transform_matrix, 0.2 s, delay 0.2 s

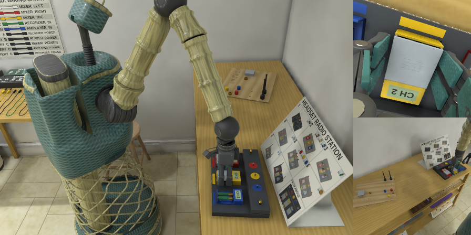R 279 -695 48, 1 -1 -100, 62 78 0, 66. Base. Camera -296 -1299 901, 43 70 -57, 83 -55 -5
matrix: -0.782 0.623 0.008 0.279 0.623 0.783 -0.007 -0.695 -0.011 -0.001 -1.000 0.048; gripper: 0.066
base: 0.000 0.000 0.000

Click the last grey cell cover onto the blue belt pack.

matrix: -0.782 0.623 0.009 0.279 0.623 0.782 -0.008 -0.695 -0.012 0.000 -1.000 0.056
